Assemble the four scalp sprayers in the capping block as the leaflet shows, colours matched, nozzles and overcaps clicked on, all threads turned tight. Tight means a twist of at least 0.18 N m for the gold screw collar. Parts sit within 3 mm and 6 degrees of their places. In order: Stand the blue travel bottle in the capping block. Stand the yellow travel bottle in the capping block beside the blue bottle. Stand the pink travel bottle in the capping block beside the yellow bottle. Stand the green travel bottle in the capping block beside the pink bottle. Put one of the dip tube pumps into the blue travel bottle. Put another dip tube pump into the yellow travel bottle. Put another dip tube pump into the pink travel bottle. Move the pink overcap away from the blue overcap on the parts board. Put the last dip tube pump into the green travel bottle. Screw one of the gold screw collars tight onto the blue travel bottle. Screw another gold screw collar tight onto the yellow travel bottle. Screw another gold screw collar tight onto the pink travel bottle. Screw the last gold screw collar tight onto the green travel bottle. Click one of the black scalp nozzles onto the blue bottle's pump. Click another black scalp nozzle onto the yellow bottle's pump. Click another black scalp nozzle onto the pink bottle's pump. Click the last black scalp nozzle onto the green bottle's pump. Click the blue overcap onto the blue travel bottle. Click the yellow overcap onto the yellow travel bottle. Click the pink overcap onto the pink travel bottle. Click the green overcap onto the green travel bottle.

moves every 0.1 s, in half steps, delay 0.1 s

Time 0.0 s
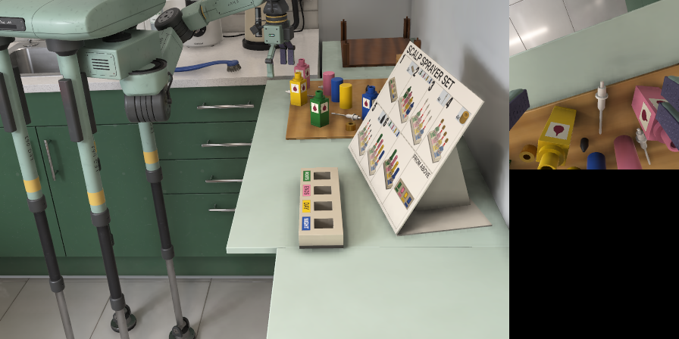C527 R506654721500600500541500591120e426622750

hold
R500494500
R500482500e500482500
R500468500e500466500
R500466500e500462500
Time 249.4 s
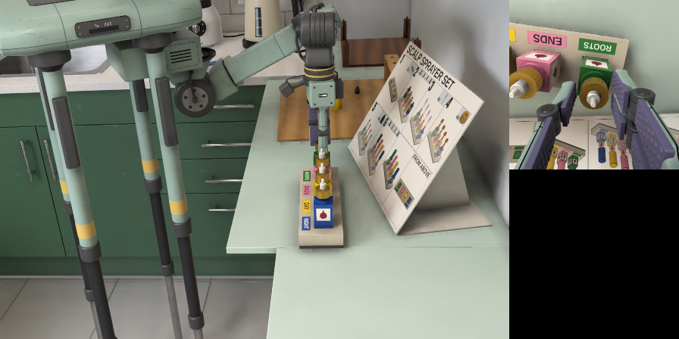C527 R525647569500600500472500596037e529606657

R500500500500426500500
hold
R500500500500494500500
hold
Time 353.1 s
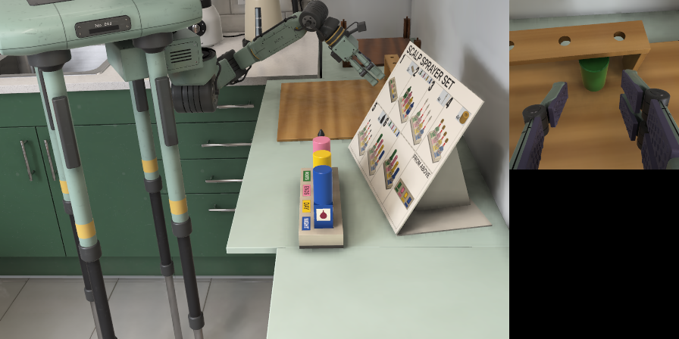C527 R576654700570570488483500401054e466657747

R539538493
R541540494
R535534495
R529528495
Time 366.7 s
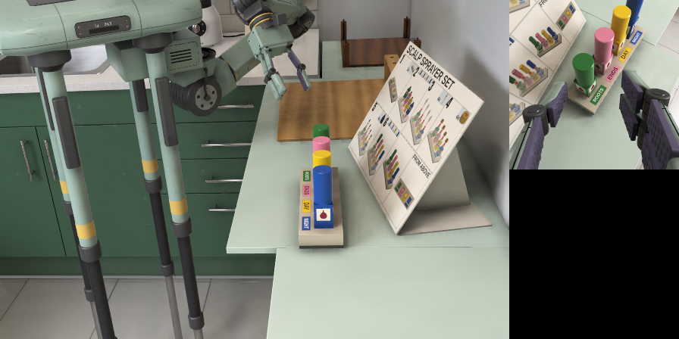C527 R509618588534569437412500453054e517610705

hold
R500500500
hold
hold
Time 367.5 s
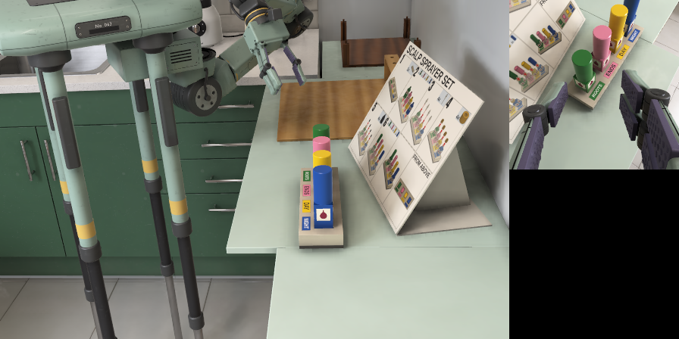C527 R509618589534570437412500453054e517610706

hold
hold
hold
hold
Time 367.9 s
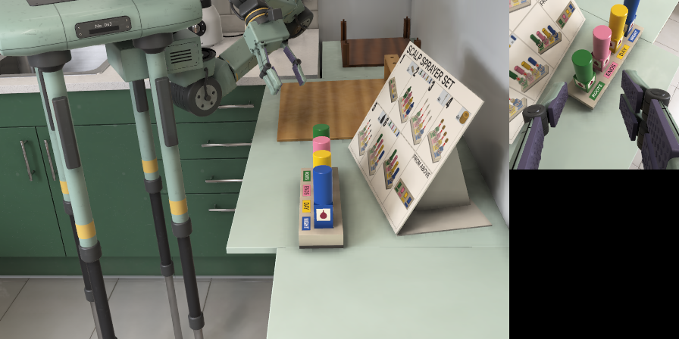C527 R509618589534570437412500453054e517610706

done
